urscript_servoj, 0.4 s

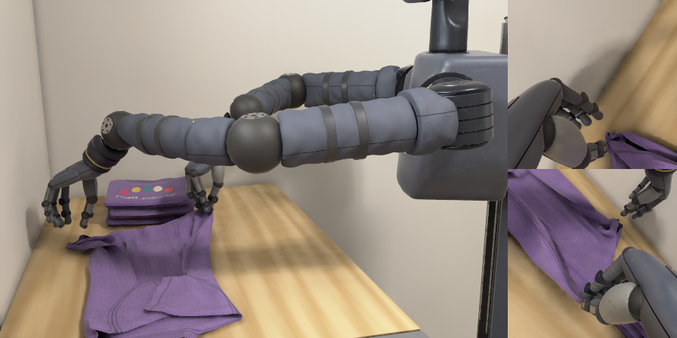R joints 87 23 -91 103 57 -65 56, 533 34 861, -1 0 -100, 85 53 -1, 0, tips 14 41 125, 22 50 126, 5 50 125, -13 47 121, -27 49 109. L joints 84 20 -85 52 61 -53 31, 780 148 862, 9 3 -99, -99 13 -9, 27, tips 13 -25 124, 24 -67 128, 3 -69 128, -13 -68 123, -30 -70 111. Torso joints 584. Base. Camera 266 1205 1226, 14 -96 -23, -99 -14 -2
servoj([1.5181, 0.4022, -1.5952, 1.8010, 0.9982, -1.1339, 0.9729]) # right
rq_move(255) # right
set_thumb([0.014, 0.041, 0.125]) # right
set_index([0.022, 0.050, 0.126]) # right
set_middle([0.005, 0.050, 0.125]) # right
set_ring([-0.013, 0.047, 0.121]) # right
set_little([-0.027, 0.049, 0.109]) # right
servoj([1.4677, 0.3424, -1.4755, 0.9007, 1.0613, -0.9184, 0.5433]) # left
rq_move(182) # left
set_thumb([0.013, -0.025, 0.124]) # left
set_index([0.024, -0.067, 0.128]) # left
set_middle([0.003, -0.069, 0.128]) # left
set_ring([-0.013, -0.068, 0.123]) # left
set_little([-0.030, -0.070, 0.111]) # left
set_torso([0.584])
set_base([0.000, 0.000, 0.0000])

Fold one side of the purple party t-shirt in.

rq_move(254) # right
set_thumb([0.019, 0.074, 0.107]) # right
set_index([0.019, 0.031, 0.117]) # right
set_middle([0.005, 0.042, 0.121]) # right
set_ring([-0.013, 0.048, 0.121]) # right
servoj([1.4480, 0.3771, -1.4402, 0.9168, 1.1531, -0.8639, 0.3152]) # left
rq_move(114) # left
set_thumb([0.014, -0.012, 0.124]) # left
set_index([0.023, -0.081, 0.126]) # left
set_middle([0.004, -0.080, 0.126]) # left
set_ring([-0.013, -0.081, 0.122]) # left
set_little([-0.028, -0.082, 0.110]) # left
set_base([0.000, 0.000, -0.0001])
